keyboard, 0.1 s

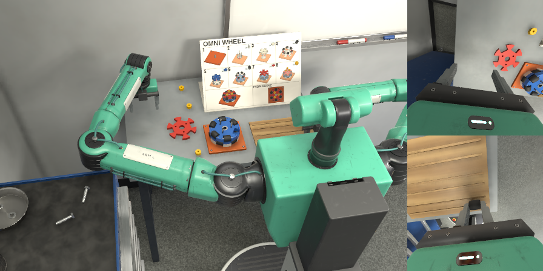R 429 1316 1115, 0 100 0, 98 0 19, 27. L -215 1205 1164, 0 100 -1, 99 0 17, 85. Base. Camera 1362, 1 76 65, 100 -1 0

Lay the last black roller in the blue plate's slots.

R> a19 r7 w1 q4 x14
